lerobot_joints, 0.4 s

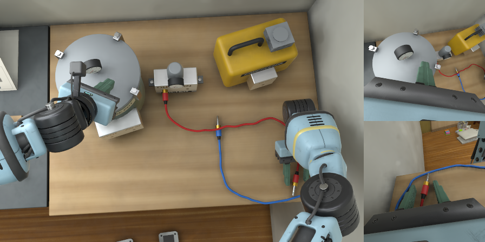R joints 75 52 -118 50 109 -99 -3, 258 -547 15, -82 5 -57, 6 100 0, 44. L joints 105 6 -100 85 64 -55 -124, 551 -103 273, 53 -35 -77, -55 -83 0, 0. Torso joints 509. Base. Camera 298 -225 1090, 17 -3 -98, -19 -98 0
{"right_j1.pos": 75.2, "right_j2.pos": 52.4, "right_j3.pos": -118.1, "right_j4.pos": 50.2, "right_j5.pos": 108.8, "right_j6.pos": -99.3, "right_j7.pos": -3.1, "right_grip.pos": 40, "left_j1.pos": 105.2, "left_j2.pos": 6.4, "left_j3.pos": -100.1, "left_j4.pos": 84.7, "left_j5.pos": 64.0, "left_j6.pos": -55.1, "left_j7.pos": -123.5, "left_grip.pos": 0, "t1.pos": 508.9, "forward.pos": 0.0, "left.pos": 0.0, "turn_left.pos": 0.0}

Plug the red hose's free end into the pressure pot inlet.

{"right_j1.pos": 74.8, "right_j2.pos": 52.3, "right_j3.pos": -117.9, "right_j4.pos": 49.8, "right_j5.pos": 109.0, "right_j6.pos": -99.2, "right_j7.pos": -3.6, "right_grip.pos": 6, "left_j1.pos": 105.2, "left_j2.pos": 6.4, "left_j3.pos": -100.1, "left_j4.pos": 84.7, "left_j5.pos": 64.0, "left_j6.pos": -55.1, "left_j7.pos": -123.5, "left_grip.pos": 0, "t1.pos": 508.6, "forward.pos": 0.0, "left.pos": 0.1, "turn_left.pos": 0.0}
